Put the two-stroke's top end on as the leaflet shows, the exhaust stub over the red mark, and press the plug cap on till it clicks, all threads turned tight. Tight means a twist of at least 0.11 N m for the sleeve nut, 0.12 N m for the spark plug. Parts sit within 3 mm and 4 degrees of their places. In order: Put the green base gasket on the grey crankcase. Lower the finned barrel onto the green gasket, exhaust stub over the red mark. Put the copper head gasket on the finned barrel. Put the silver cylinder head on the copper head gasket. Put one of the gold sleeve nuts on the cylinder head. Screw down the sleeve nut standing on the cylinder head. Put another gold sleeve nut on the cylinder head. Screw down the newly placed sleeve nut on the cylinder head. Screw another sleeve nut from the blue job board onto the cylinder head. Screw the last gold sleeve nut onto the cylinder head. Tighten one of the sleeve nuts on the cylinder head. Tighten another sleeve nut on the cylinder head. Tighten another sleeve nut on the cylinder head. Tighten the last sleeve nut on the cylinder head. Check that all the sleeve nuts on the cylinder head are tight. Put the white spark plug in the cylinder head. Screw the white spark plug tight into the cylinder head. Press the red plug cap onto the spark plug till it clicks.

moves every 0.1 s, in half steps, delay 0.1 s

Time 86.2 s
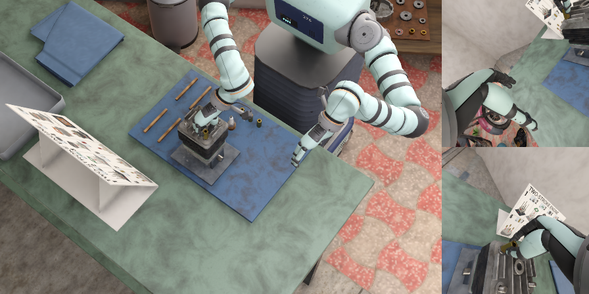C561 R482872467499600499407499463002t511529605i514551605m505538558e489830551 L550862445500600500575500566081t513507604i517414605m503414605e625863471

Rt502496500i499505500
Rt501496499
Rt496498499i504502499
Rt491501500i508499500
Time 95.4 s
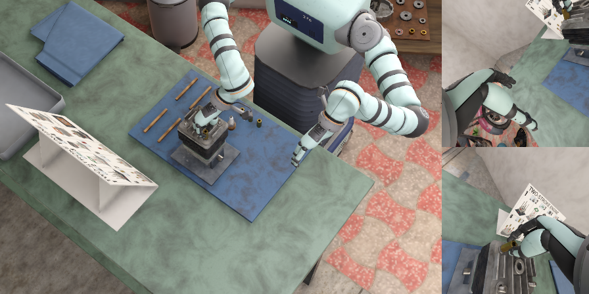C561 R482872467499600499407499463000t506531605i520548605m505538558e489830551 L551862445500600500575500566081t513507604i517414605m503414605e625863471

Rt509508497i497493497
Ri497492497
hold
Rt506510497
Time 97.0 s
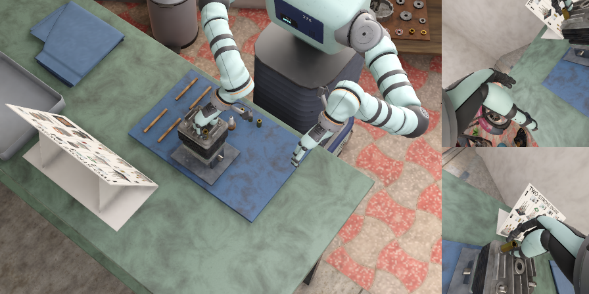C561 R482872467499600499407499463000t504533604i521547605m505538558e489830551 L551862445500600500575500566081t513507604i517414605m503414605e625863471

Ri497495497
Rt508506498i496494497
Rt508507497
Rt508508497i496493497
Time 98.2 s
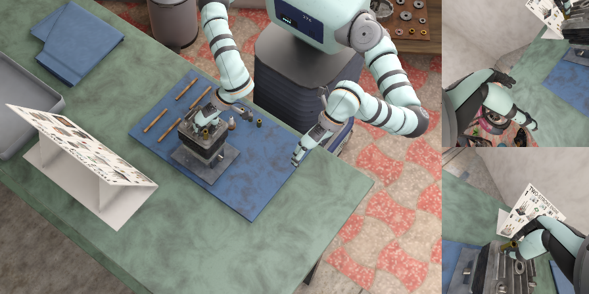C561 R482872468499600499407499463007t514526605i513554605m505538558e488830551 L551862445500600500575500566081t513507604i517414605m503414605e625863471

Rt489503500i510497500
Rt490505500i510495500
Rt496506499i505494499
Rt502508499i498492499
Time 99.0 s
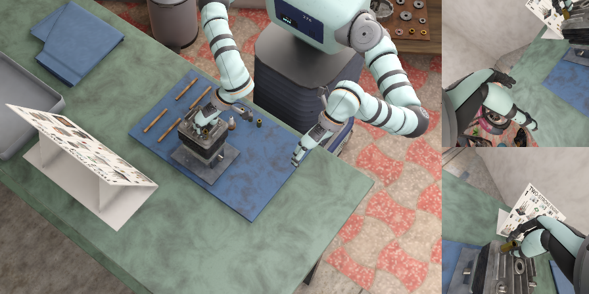C561 R482872468499600499407499463000t504533604i521547605m505538558e488830551 L551862445500600500575500566081t513507604i517414605m503414605e625863471

Rt508506498i497494497
Ri497494497
Rt508507497i496493497
Rt508508497
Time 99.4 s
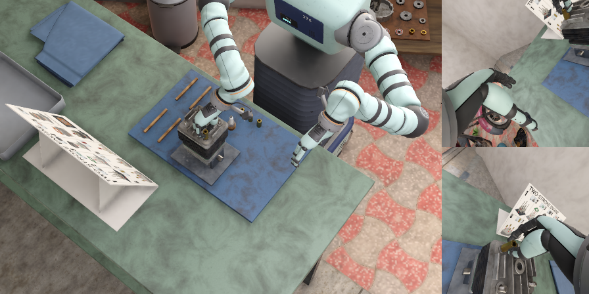C561 R482872467499600499407499463000t507531604i518549605m505538558e488830551 L550862445500600500575500566081t513507604i517414605m503414605e625863471

Rt508509497i497492497
hold
Rt504500500i498500500
Rt502498500i498502500
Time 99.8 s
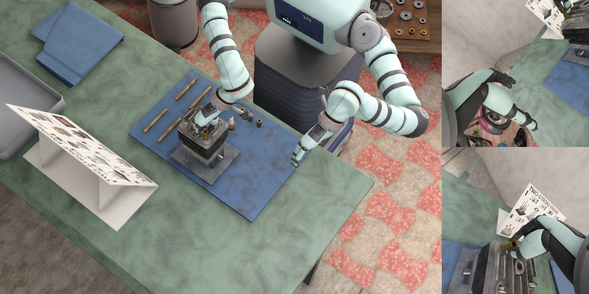C561 R482872467499600499407499463002t512529604i514551605m505538558e488830551 L550862445500600500575500566081t513507604i517414605m503414605e625863471

Rt502496500i499504500
Rt499496500i500503500
Rt495498500i505502500
Rt490502500i509498500
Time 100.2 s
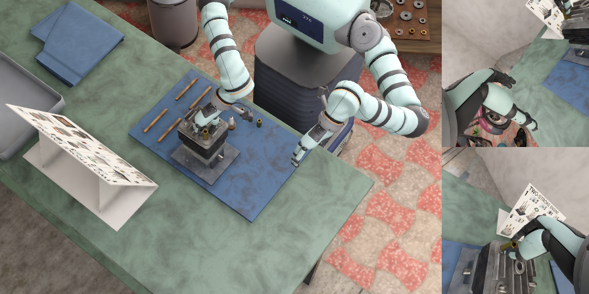C561 R482872468499600499407499463008t513525605i513555605m505538558e488830551 L551862445500600500575500566081t513507604i517414605m503414605e625863471

Rt489505500i510495500
Rt493506499i507494499
Rt500507499i501493499
Rt505509499i496491498
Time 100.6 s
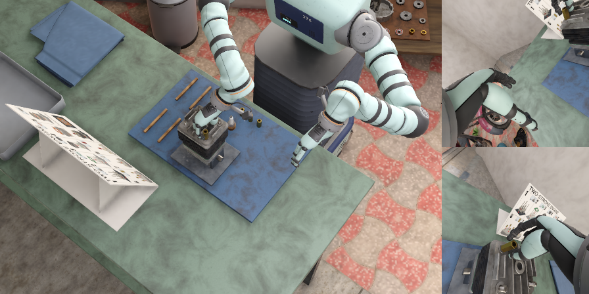C561 R482872468499600499407499463003t502529605i524551605m505538558e488830551 L551862445500600500575500566081t513507604i517414605m503414605e625863471

Rt508510499i495490498
Rt508506499i496494498
Rt508505499
hold
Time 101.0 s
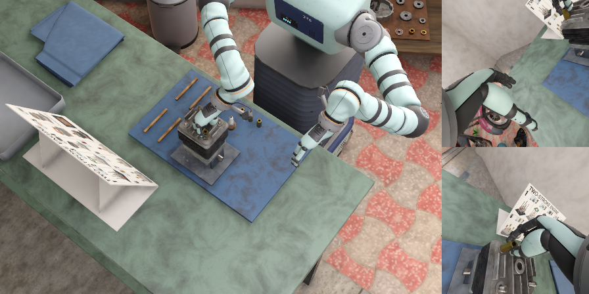C561 R482872468499600499407499463000t505533604i521547605m505538558e488830551 L551862445500600500575500566081t513507604i517414605m503414605e625863471

Rt508506498i496494497
Rt508507498
Rt509508497i496493497
Ri497492497
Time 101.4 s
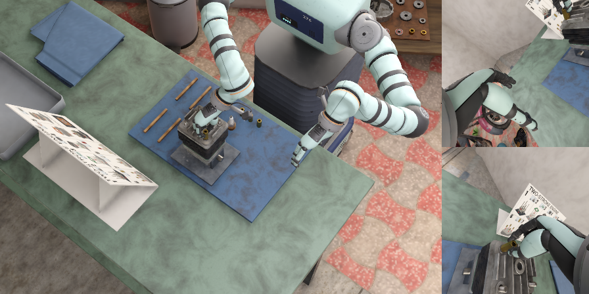C561 R482872467499600499407499463001t508530605i517550605m505538558e488830551 L550862445500600500575500566081t513507604i517414605m503414605e625863471

hold
Rt506510497
Rt503499500i499501500
Rt502496500i499504500
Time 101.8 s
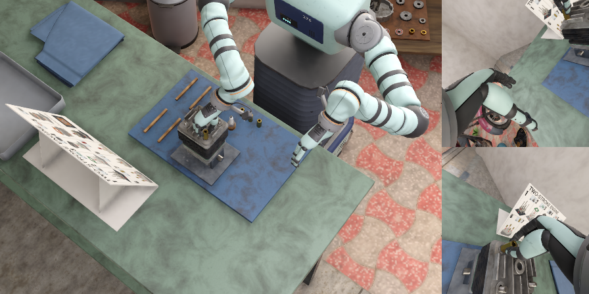C561 R482872468499600499407499463002t512529605i514551605m505538558e488830551 L550862445500600500575500566081t513507604i517414605m503414605e625863471

Rt501495499i499504499
R500498504t497497499i503502499
Rt492500500i507500500
Rt489504500i510497500
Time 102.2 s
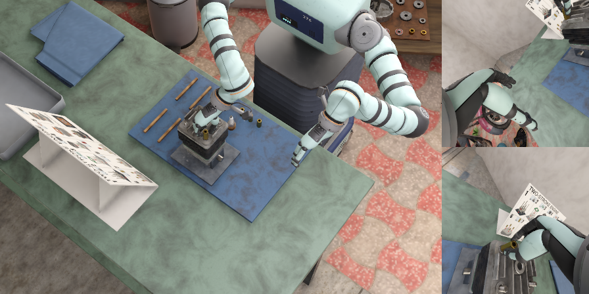C561 R482872468499600499407499463008t513525604i514555605m505538558e488830551 L551862445500600500575500566081t513507604i517414605m503414605e625863471

Rt490505500i508495500
Rt496507500i503494500
Rt504509499i498492498
Rt508510499i495490498
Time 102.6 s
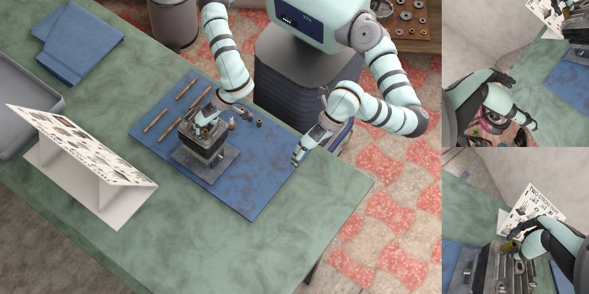C561 R482872467499600499407499463000t502531604i523549605m505538558e488830551 L551862445500600500575500566081t513507604i517414605m503414605e625863471

Rt509506499i496493498
hold
Rt508505499i497494498
Rt508506498i497494497
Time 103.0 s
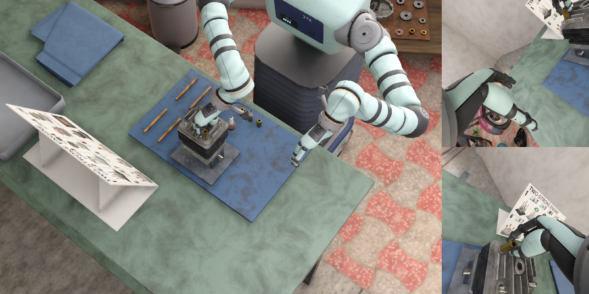C561 R482872468499600499407499463000t505532605i521548605m505538558e488830551 L550862445500600500575500566081t513507604i517414605m503414605e625863471

Rt508507498i496494497
Rt508508497i496493497
Rt508508497
Rt508509497i498492497
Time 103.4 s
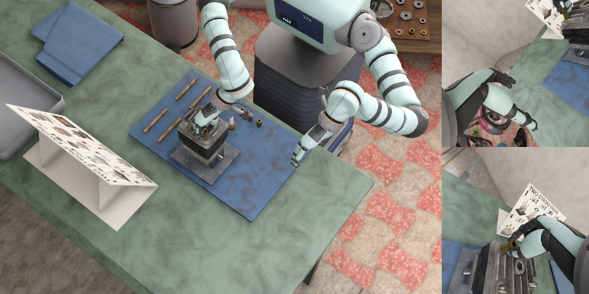C561 R482872467499600499407499463001t508530605i517550605m505538558e488830551 L550862445500600500575500566081t513507604i517414605m503414605e625863471

hold
Rt504500500i498501500
Rt502497500i498503500
Rt502496499i499504499
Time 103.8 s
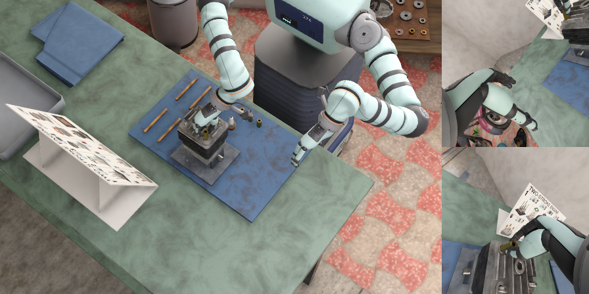C561 R482872468499600499407499463004t513528605i514552605m505538558e488830551 L550862445500600500575500566081t513507604i517414605m503414605e625863471

Rt499497499i501503499
Rt494499500i506501500
Rt489502500i509498500
Rt489505500i510495500
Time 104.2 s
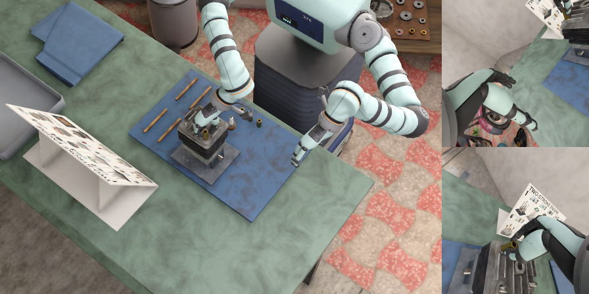C561 R482872467499600499407499463008t510526604i517555605m505538558e488830551 L551862445500600500575500566081t513507604i517414605m503414605e625863471

Rt494506500i505494500
Rt501508499i500493499
Rt507510499i496491498
Rt508509498i495490497
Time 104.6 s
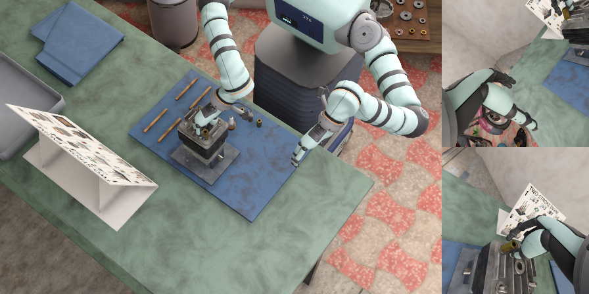C561 R482872467499600499407499463000t503532604i523548604m505538558e488830551 L551862445500600500575500566081t513507604i517414605m503414605e625863471

Rt508505499i496494498
Rt508505499
Rt508506499
Rt509507498i497494497
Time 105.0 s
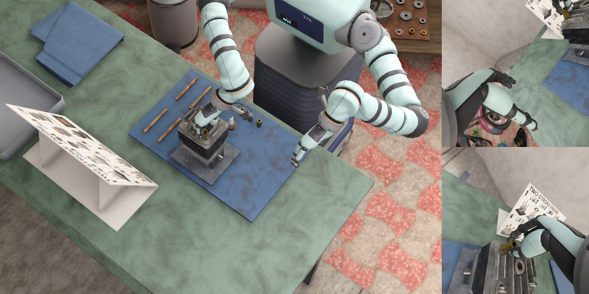C561 R482872467499600499407499463000t505532604i520548605m505538558e488830551 L551862445500600500575500566081t513507604i517414605m503414605e625863471

Ri496494497
Rt509508497i496493497
Ri497492497
Ri498491497
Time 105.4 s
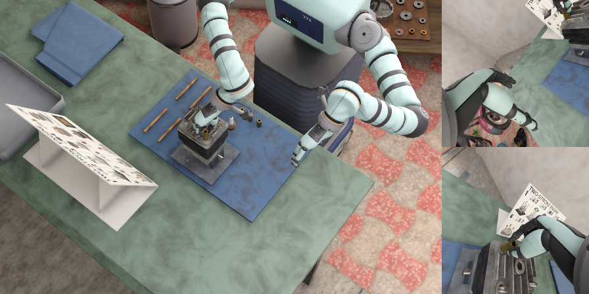C561 R482872467499600499407499463002t510530605i516550605m505538558e488830551 L550862445500600500575500566081t513507604i517414605m503414605e625863471

Rt506510496
Rt503498500i499502500
Rt502495500i499504500
Rt500496500i500504500
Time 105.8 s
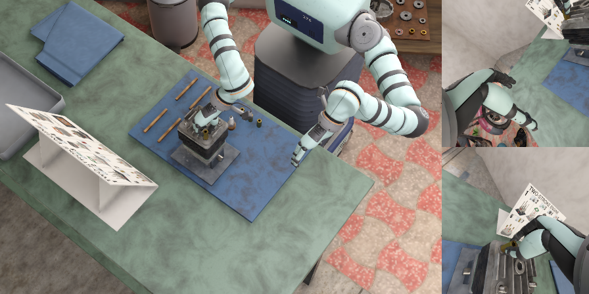C561 R482872467499600499407499463004t513528604i513552605m505538558e488830551 L550862445500600500575500566081t513507604i517414605m503414605e625863471

Rt496498500i504502500
Rt491501500i508499500
Rt489504500i510496500
Rt492506500i508495500
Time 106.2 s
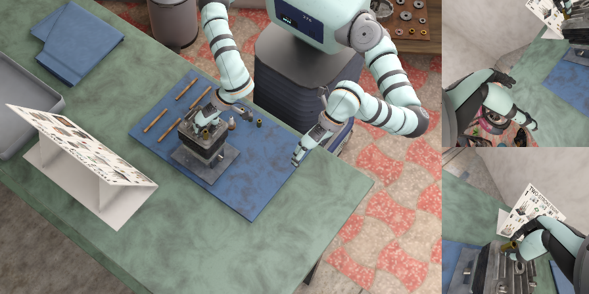C561 R482872467499600499407499463008t508526605i519554605m505538558e488830551 L551862445500600500575500566081t513507604i517414605m503414605e625863471

Rt498507499i502494499
Rt504509499i497491498
Rt508510498i495490497
Rt508506499i496494498
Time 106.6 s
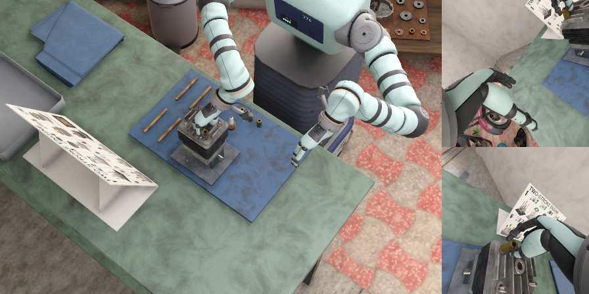C561 R482872468499600499407499463000t503532604i523548604m505538558e488830551 L551862445500600500575500566081t513507604i517414605m503414605e625863471

Rt508505499
Ri497495498
Rt508506498i497494497
Rt508507497i496494497
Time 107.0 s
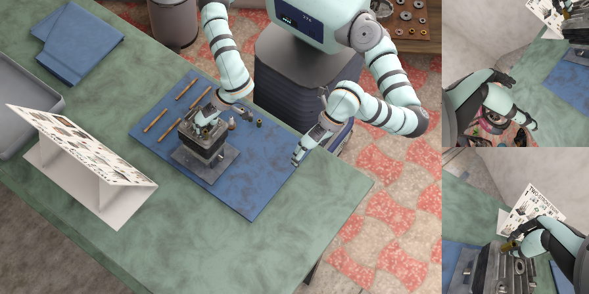C561 R482872467499600499407499463000t506532605i520548605m505538558e488830551 L550862445500600500575500566081t513507604i517414605m503414605e625863471

Rt508508497
Rt508508497i497492497
hold
Rt507510497i499491497
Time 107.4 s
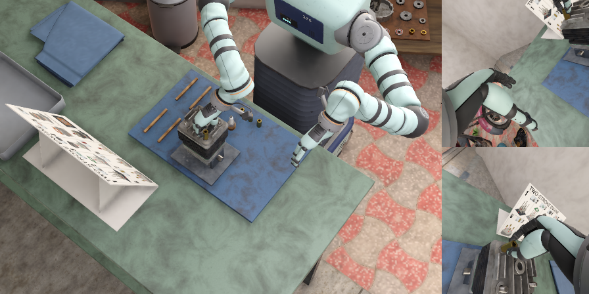C561 R482872467499600499407499463002t510529604i515551605m505538558e488830551 L550862445500600500575500566081t513507604i517414605m503414605e625863471

Rt503500500i498501500
Rt502497500i498504500
Rt501496500i499504500
R500498504t498497500i502503500
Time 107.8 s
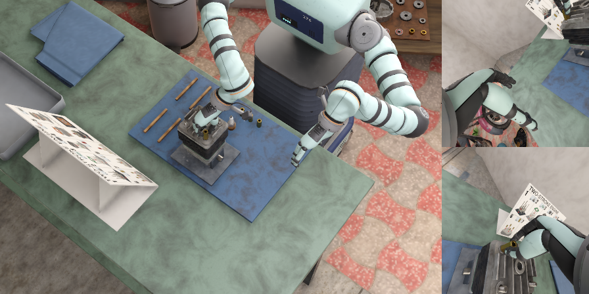C561 R482872468499600499407499463005t513528605i513553605m505538558e488830551 L550862445500600500575500566081t513507604i517414605m503414605e625863471

Rt493499500i507500500
Rt489503500i510497500
Rt490505500i510495500
Rt495506499i504494499
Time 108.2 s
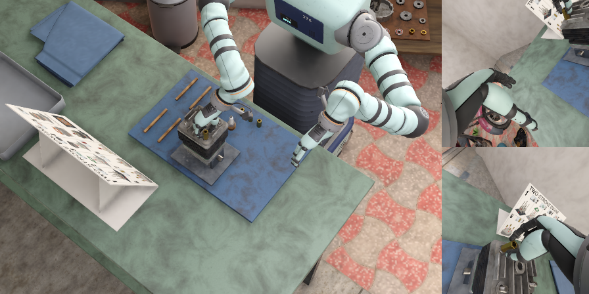C561 R482872467499600499407499463007t507526605i519554605m505538558e488830551 L551862445500600500575500566081t513507604i517414605m503414605e625863471

Rt503508499i499492499
Rt507510498i495490497
Rt509507499i495493498
hold
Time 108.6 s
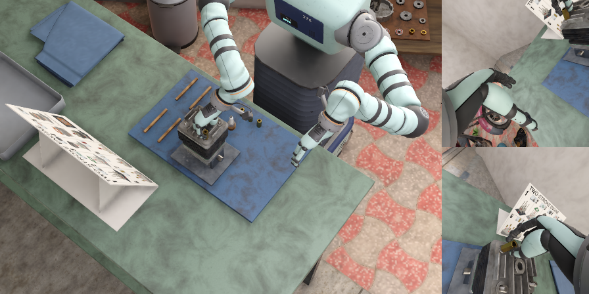C561 R482872468499600499407499463000t504533604i522546604m505538558e488830551 L551862445500600500575500566081t513507604i517414605m503414605e625863471

hold
Rt508506499i497494498
Rt509507498
Ri496494497
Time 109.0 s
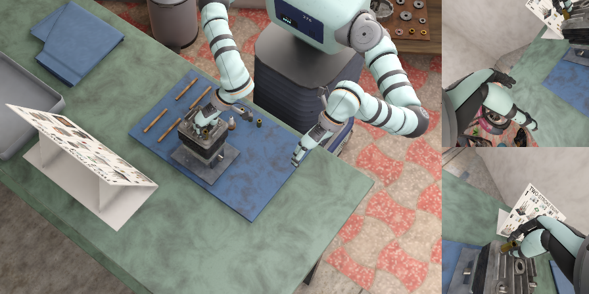C561 R482872467499600499407499463000t506531605i519549605m505538558e488830551 L551862445500600500575500566081t513507604i517414605m503414605e625863471

Rt508508497i496493497
Rt508509497
hold
Rt503500499i499500499
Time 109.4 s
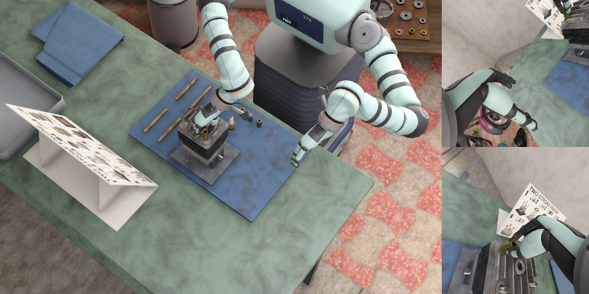C561 R482872467499600499407499463002t511529605i514551605m505538558e488830551 L550862445500600500575500566081t513507604i517414605m503414605e625863471

Rt502498499i499502499
Rt502496499i499504499
Rt499496500i500503500
Rt495498500i505502500
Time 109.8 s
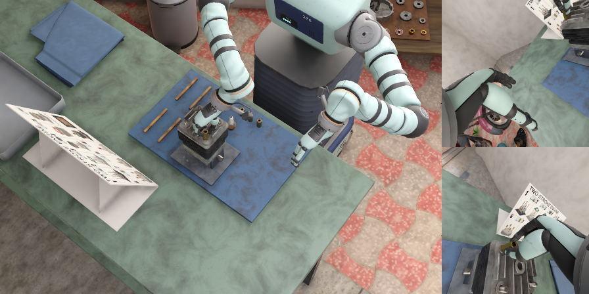C561 R482872467499600499407499463006t514527604i513553605m505538558e488830551 L550862445500600500575500566081t513507604i517414605m503414605e625863471

Rt490502500i509498500
Rt489505500i510495500
Rt493506500i506494500
Rt500507500i501493500
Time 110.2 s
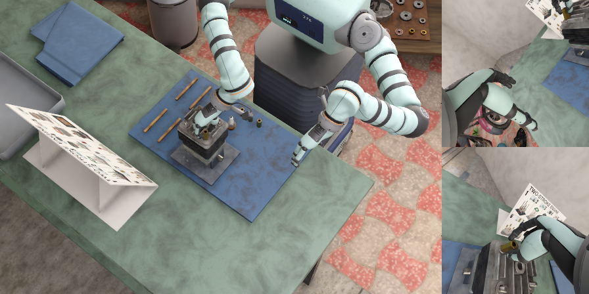C561 R482872467499600499407499463006t505527604i522553605m505538558e488830551 L551862445500600500575500566081t513507604i517414605m503414605e625863471

Rt505509499i496491498
Rt508510498i495490497
Rt508506499i496494498
Rt508505499i497495498
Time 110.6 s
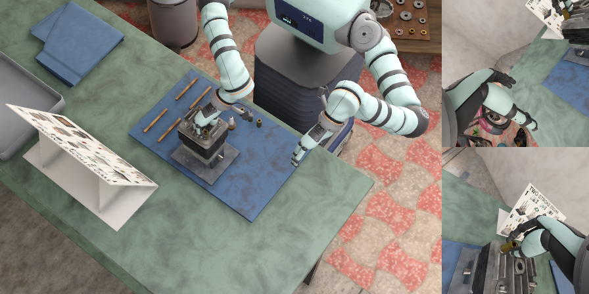C561 R482872467499600499407499463000t504533604i521547605m505538558e488830551 L551862445500600500575500566081t513507604i517414605m503414605e625863471

Ri497495498
Rt509507498i497494497
Ri496494497
Rt508508497i496493497
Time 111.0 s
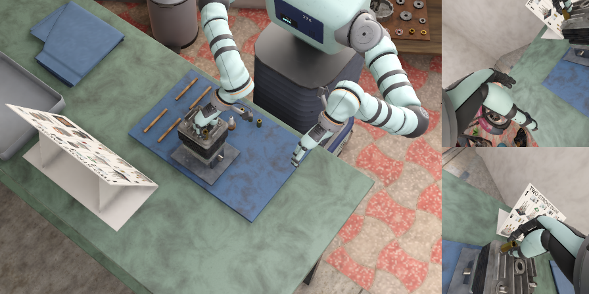C561 R482872467499600499407499463000t506531605i519548605m505538558e488830551 L550862445500600500575500566081t513507604i517414605m503414605e625863471

Rt508509497
Ri498491497
hold
Rt503499500i499501500
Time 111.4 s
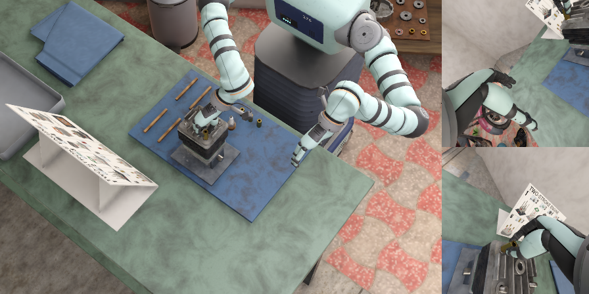C561 R482872467499600499407499463002t511529605i514551605m505538558e488830551 L550862445500600500575500566081t513507604i517414605m503414605e625863471

Rt502496500i499504500
Rt501496499
Rt497497499i503503499
Rt492500500i508500500
